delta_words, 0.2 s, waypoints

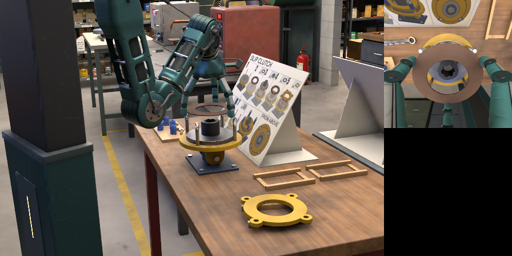R 40 356 1356, 0 100 0, -25 0 -97, 137, tips 0 -77 153, 66 38 154, -66 38 154. Base. Camera 529, -1 29 96, 100 4 0

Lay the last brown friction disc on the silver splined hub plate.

R down 5 close 15t500512502i485490503m513488503
